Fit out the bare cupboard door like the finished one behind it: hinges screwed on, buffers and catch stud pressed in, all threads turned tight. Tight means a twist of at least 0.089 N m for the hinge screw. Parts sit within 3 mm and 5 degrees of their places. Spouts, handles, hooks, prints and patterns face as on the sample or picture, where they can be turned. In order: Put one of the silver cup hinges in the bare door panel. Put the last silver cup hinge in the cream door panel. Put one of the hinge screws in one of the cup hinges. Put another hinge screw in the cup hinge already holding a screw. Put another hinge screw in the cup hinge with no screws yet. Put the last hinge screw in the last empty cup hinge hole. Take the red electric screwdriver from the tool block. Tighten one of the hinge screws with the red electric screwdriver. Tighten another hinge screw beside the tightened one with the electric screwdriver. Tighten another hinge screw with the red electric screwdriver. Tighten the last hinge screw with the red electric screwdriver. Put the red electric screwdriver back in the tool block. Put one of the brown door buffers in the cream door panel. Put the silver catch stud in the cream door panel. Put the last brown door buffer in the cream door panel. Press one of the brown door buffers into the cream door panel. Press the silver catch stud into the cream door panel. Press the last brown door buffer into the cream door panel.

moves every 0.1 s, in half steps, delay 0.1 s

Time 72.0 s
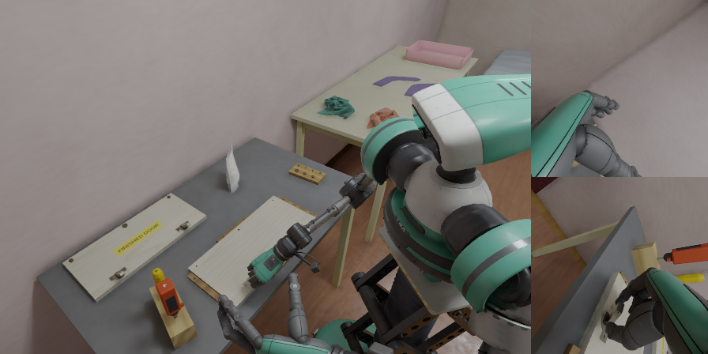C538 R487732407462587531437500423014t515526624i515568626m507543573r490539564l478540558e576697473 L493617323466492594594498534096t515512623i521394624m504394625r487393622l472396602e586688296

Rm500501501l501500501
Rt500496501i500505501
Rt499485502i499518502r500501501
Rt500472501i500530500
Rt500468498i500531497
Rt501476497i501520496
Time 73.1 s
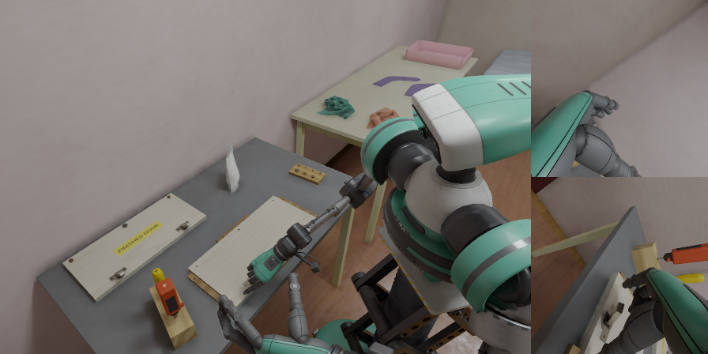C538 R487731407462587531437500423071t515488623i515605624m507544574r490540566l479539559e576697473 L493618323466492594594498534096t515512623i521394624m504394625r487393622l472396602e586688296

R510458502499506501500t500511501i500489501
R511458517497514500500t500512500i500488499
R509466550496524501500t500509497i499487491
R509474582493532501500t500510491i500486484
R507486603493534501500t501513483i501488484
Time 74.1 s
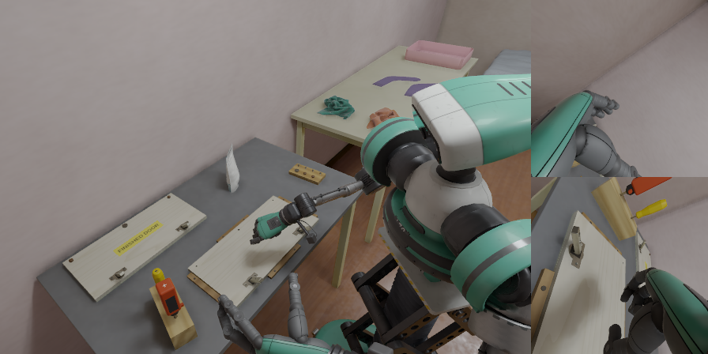C538 R492721445475590537409492459017t517523607i517567608m507544574r490540566l479539559e595690485 L493618323466492594594498534096t515512623i521394624m504394625r487393622l472396602e586688296

R513500612493534501500i501497500
R513502612494534500500t499498500i500498499
R515502612496534501500t500497499i501495499m500500499r500500499l500501499
R520502611494534503500t500500499i500499500m499500500r499500500l500500501
R523502611494534503500t501503500l500500501
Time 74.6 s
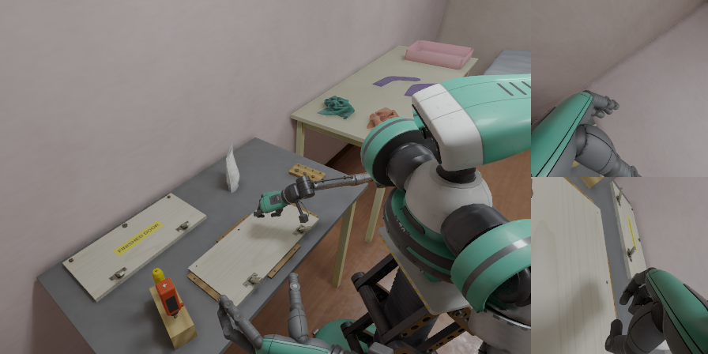C538 R496722475485592537401489488012t517526606i518562607m506544573r490540565l479539559e607686487 L493618323466492594594498534096t515512623i521394624m504394625r487393622l472396602e586688296

R523502611493532501500t500504500m500500501r500500501l500500501
R524504610494532500500t500501499i500498499r500501500l500500499
R525504608494534500500t500501500i499500500l501500500
R528504608494534503500t500501500i500501500
R531504608494534503500i500501501
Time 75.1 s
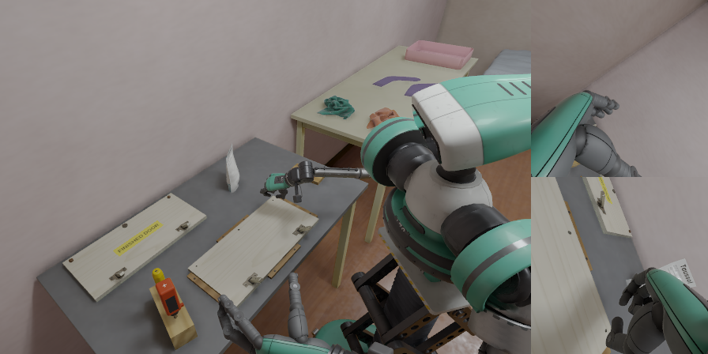C538 R503723503494594533403488519009t517530606i518563607m506544574r490541566l479539560e614685485 L493617323466492594594498534096t515512623i521394624m504394625r487393622l472396602e586688296

R534506608494534503500
R535506607493534501500e503496503
R537506606493532501500r500499500
R540506606494532500500
R541506604496534501500
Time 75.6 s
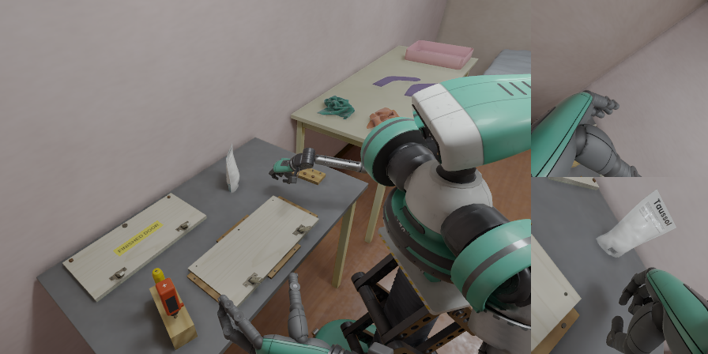C538 R513724531503596528413489547008t517530606i518564608m506544574r490540566l479539560e615684485 L493617323466492594594498534096t515512623i521394624m504394625r487393622l472396602e586688296

R544506604494534503500
R547508602493534501500
R548510600493532501500
R551510600494532500500
R553512599496532501500e481492521
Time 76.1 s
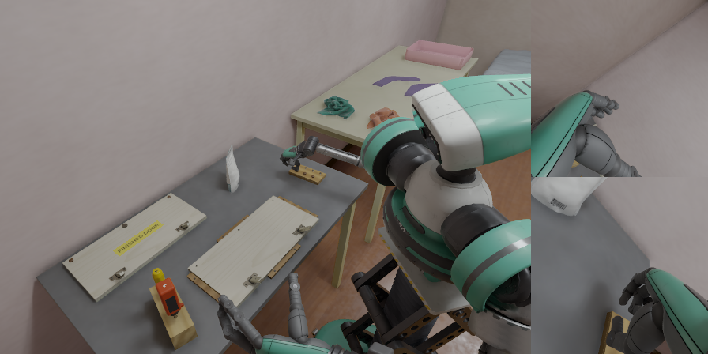C538 R525727558508598519431492572008t517530606i518564608m506544574r490540566l479539560e611684487 L493617323466492594594498534096t515512623i521394624m504394625r487393622l472396602e586688296

R549518592494534503500
R543526580493532501500
R530530555496526501500
R515528527500516500500
R504520507500508500500
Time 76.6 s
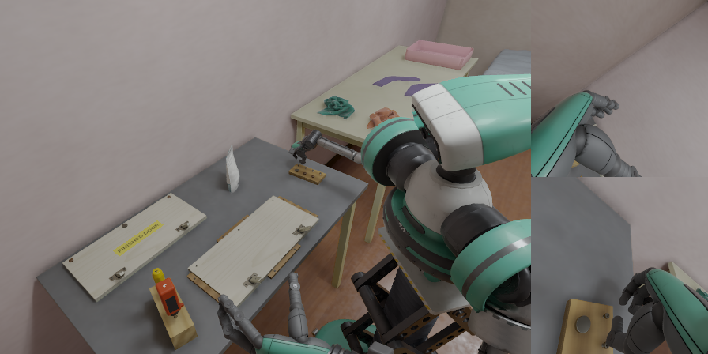C538 R535734575511599512451495587008t517530606i518564608m506544574r490540566l479539560e605683491 L493617323466492594594498534096t515512623i521394624m504394625r487393622l472396602e586688296

hold
hold
hold
R501510499
R501522499
R500526497
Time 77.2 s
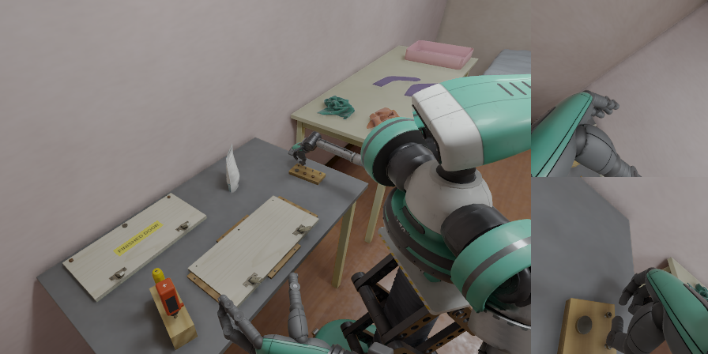C538 R535736575511599512452495587008t517530606i518564608m506544574r490540566l479539560e604684490 L493617323466492594594498534096t515512623i521394624m504394625r487393622l472396602e586688296

R499522499
R500518500
R501516501
R500512500
hold
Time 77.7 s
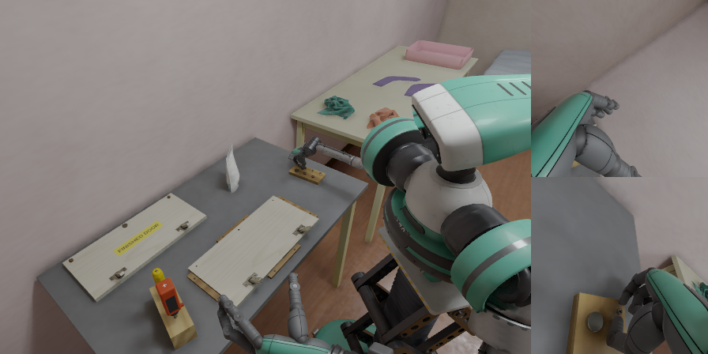C538 R535741575511599512452495587008t517530606i518564608m506544574r490540566l479539560e603685490 L493617323466492594594498534096t515512623i521394624m504394625r487393622l472396602e586688296

hold
R500502500
hold
R500498500
R500496500
R500496500
R500496500
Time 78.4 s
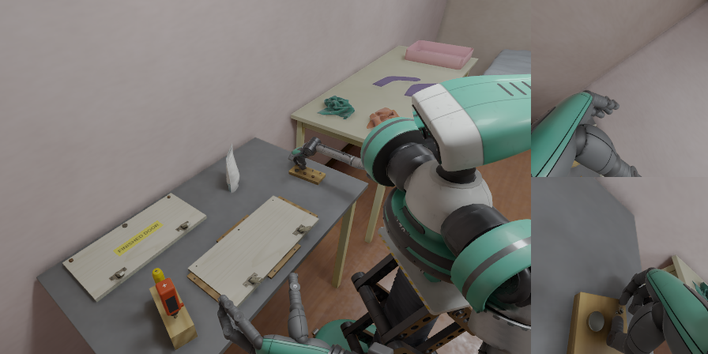C538 R535741575511599512452495587008t517530606i518564608m506544574r490540566l479539560e603685489 L493617323466492594594498534096t515512623i521394624m504394625r487393622l472396602e586688296

hold
hold
hold
Rt500505500i500495499
hold
R500500500i500495500
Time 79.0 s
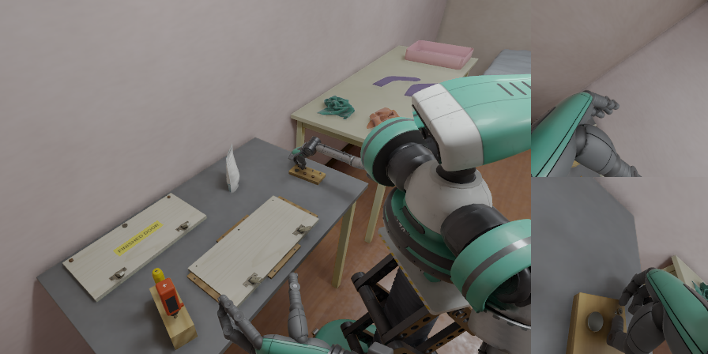C538 R535741575511599512452495587003t517534606i518560608m506544574r490540566l479539560e603685490 L493617323466492594594498534096t515512623i521394624m504394625r487393622l472396602e586688296

Ri500495500
Ri500495500
Rt500501500i501495500
Rt500498500i500500499m500500499l500500499
Ri500501499r500501499
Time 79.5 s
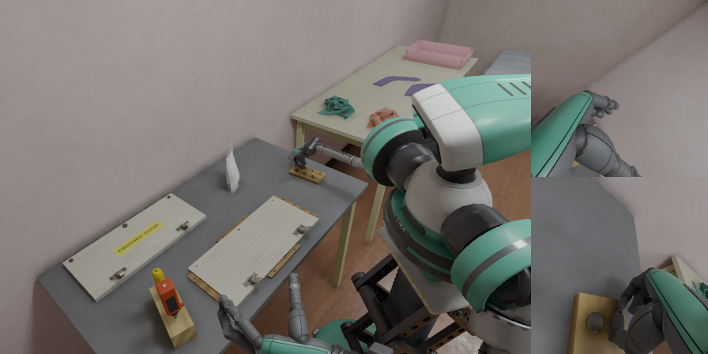C538 R535741575511599512452495587000t517535607i519556608m506544574r490540566l479539560e603685490 L493617323466492594594498534096t515512623i521394624m504394625r487393622l472396602e586688296

hold
Rt500501500i500499500m500500499l500500499
R500502500r500500499
hold
R500500500
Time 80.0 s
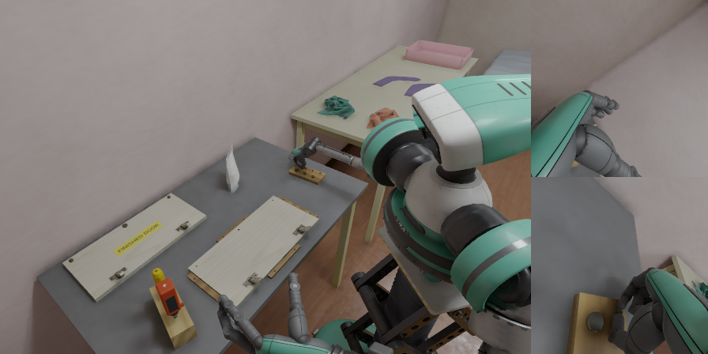C538 R535741575511599512452495587001t517534607i519556608m507544573r490540564l479539558e603685490 L493617323466492594594498534096t515512623i521394624m504394625r487393622l472396602e586688296

Ri500499500
hold
R500494500
R500482500
R497472494
R493468484
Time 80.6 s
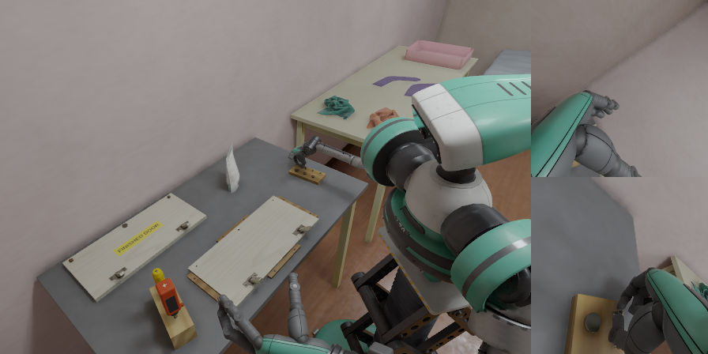C538 R535738574511599512451495587001t517534607i519556608m507544573r490540564l479539558e604685490 L493617323466492594594498534096t515512623i521394624m504394625r487393622l472396602e586688296

R481470463500498500500
R465474434500496500500
R453480412500496500500e508514479
R447486401500496500500
R446490397
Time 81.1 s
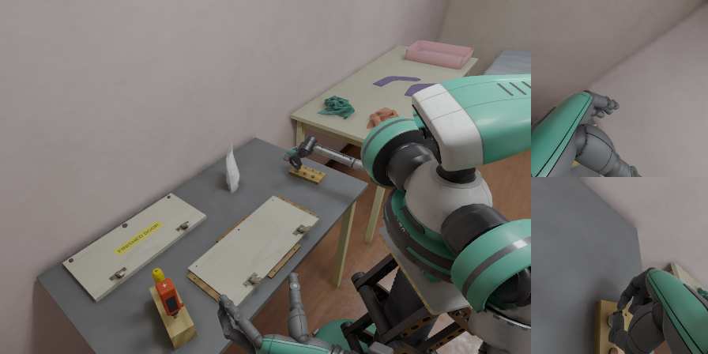C538 R526732557511599513449494586001t517534607i519556608m507544573r490540564l479539558e606688485 L493617323466492594594498534096t515512623i521394624m504394625r487393622l472396602e586688296

R446492394499496499500
R448492393499496499500
R449492394500496500500
R449494394500496500500e481516480
R452494394e478516482
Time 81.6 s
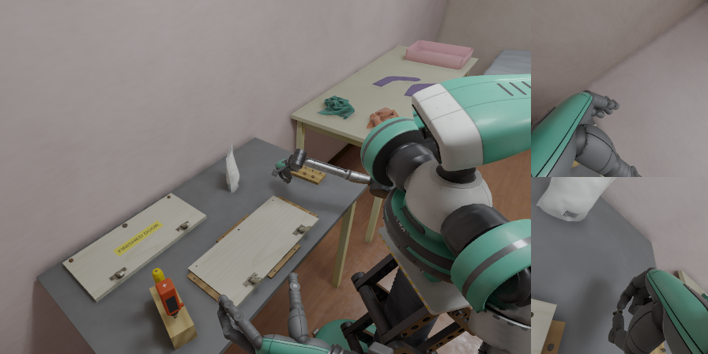C538 R512730529510598514446494584001t517534607i519556608m507544573r490540564l479539558e602693478 L493617323466492594594498534096t515512623i521394624m504394625r487393622l472396602e586688296

R453494393497496500500
R455496391497496500500
R455496391500496500500
R456496390500496500500
R459496390500496500500
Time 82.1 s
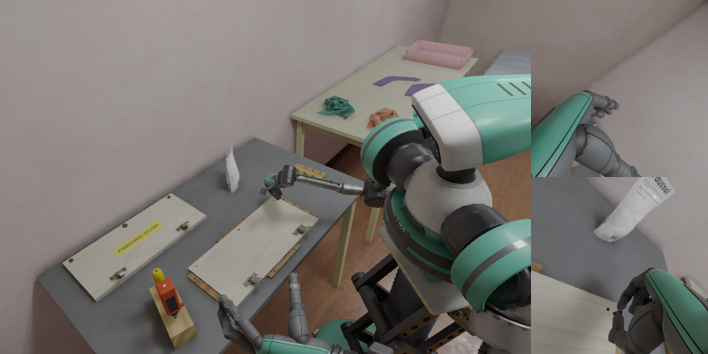C538 R500729500510599514444494582001t517534607i519556608m507544573r490540564l479539558e594698471 L493617323466492594594498534096t515512623i521394624m504394625r487393622l472396602e586688296

R459498390499496499500e458514471
R461500389497496500500e456512468
R462498390497496500500e454512463
R463500389500496500500
R465500387500496500500
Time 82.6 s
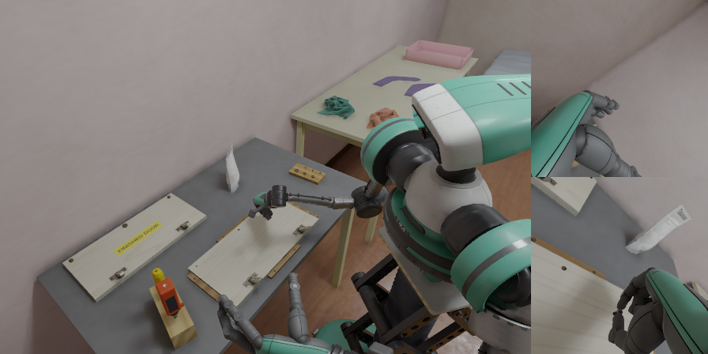C538 R490728471509599514441494580001t517534607i519556608m507544573r490540564l479539558e582701462 L493618323466492594594498534096t515512623i521394624m504394625r487393622l472396602e586688296

R466500386499496499500e452504452
R466500386497496500500e446496469
R468502387499496501500e446494469
R469504389500496500500
R472502386500496500500
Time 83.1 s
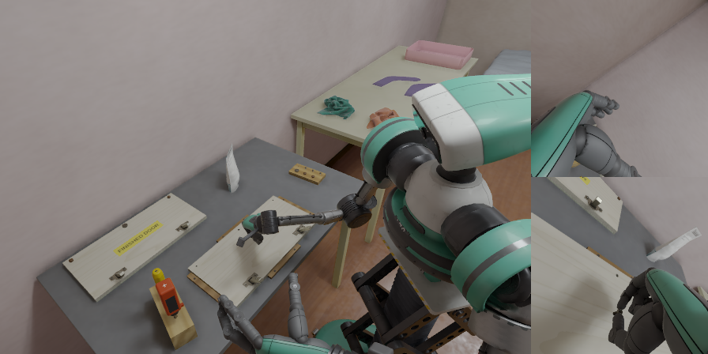C538 R481729442509599515438494578001t517534607i519556608m507544573r490540564l479539558e568701450 L493618323466492594594498534096t515512623i521394624m504394625r487393622l472396602e586688296

R473502385500496500500
R473508388500496500500
R475516392497496500500
R480524415497496500500
R489532447e482490478
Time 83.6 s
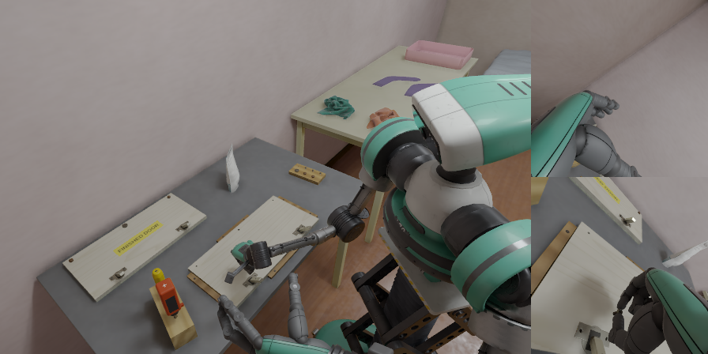C538 R475732414509598515436494576001t517534607i519556608m507544573r490540564l479539558e559697433 L493618323466492594594498534096t515512623i521394624m504394625r487393622l472396602e586688296

R495530477499498501500e489496500
R497516494e496500507
hold
R501498501500500500500
hold
R506502497
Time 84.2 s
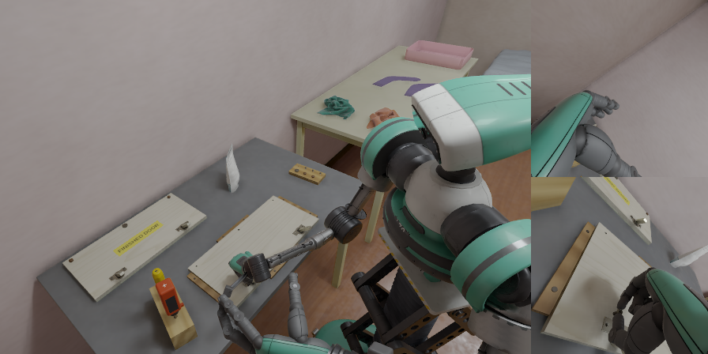C538 R474736411508599515435494576001t517534607i519556608m507544573r490540564l479539558e557697433 L493617323466492594594498534096t515512623i521394624m504394625r487393622l472396602e586688296

R513506490
R517510489
R513512493
R506512497
R501506499
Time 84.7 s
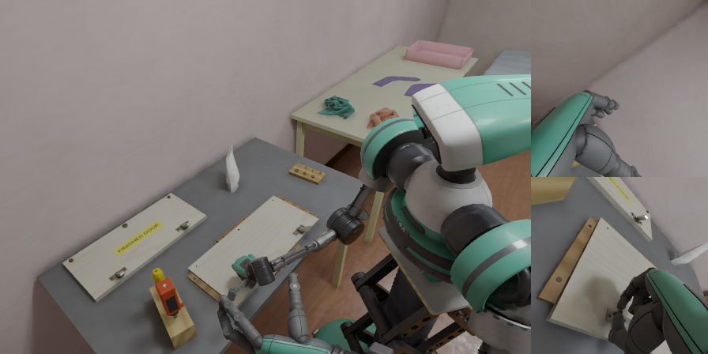C538 R477738409508599515435494576001t517534607i519556608m507544573r490540564l479539558e559698433 L493617323466492594594498534096t515512623i521394624m504394625r487393622l472396602e586688296

hold
hold
R499500499
hold
R499498499
hold
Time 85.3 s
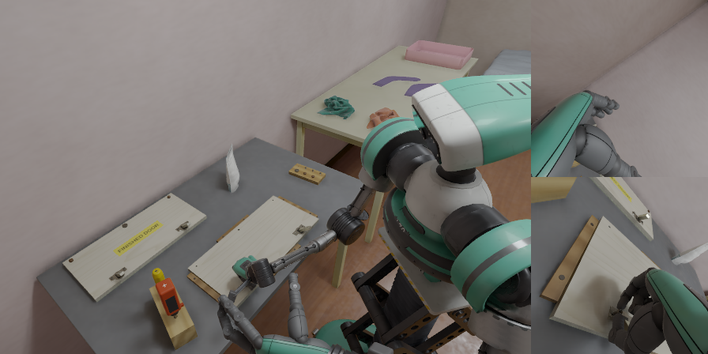C538 R477739409509599515435494576001t517534607i519556608m507544573r490540564l479539558e559698432 L493617323466492594594498534096t515512623i521394624m504394625r487393622l472396602e586688296

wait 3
R501500501
hold
hold
R500500500
hold
hold
R500502500
R500504500
R500504500
